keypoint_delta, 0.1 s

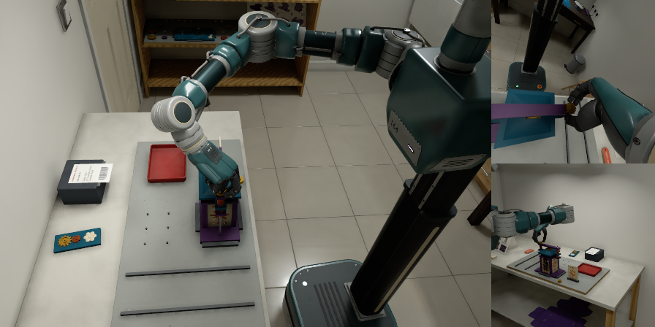R -19 682 585, 0 100 1, 92 1 -40, 24, tips 14 28 124, 24 67 125, 7 68 125, -10 43 55, -22 41 51. Base. Camera 916, 4 71 70, 100 -6 0

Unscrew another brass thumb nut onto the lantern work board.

R501499502513501519490501476t500500500i500500500m500499500r500499501l500500501 B500500500
